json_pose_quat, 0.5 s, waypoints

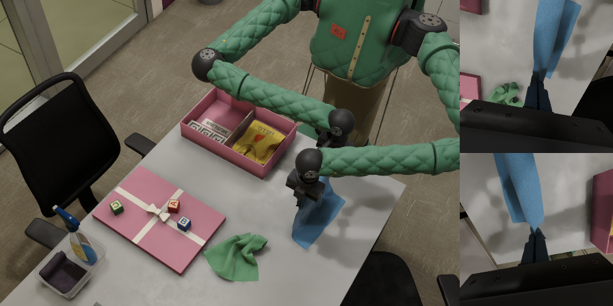R 603 182 928, 0 0 -100, 0 -100 0, 2. L 807 182 941, 0 0 -100, 0 100 0, 2. Base. Camera 1670 474 2324, -51 -34 -79, -56 83 1
{"right": {"position": [0.603, 0.182, 0.928], "rotation": [0.001, 1.000, 0.002, -0.001], "gripper": 0.002}, "left": {"position": [0.807, 0.182, 0.941], "rotation": [0.000, 0.002, 1.000, -0.001], "gripper": 0.002}, "base": [0.000, 0.000, 0.000]}

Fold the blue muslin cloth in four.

{"right": {"position": [0.603, 0.145, 0.902], "rotation": [0.002, 1.000, 0.002, -0.001], "gripper": 0.000}, "left": {"position": [0.807, 0.145, 0.916], "rotation": [0.001, 0.002, 1.000, -0.002], "gripper": 0.000}}
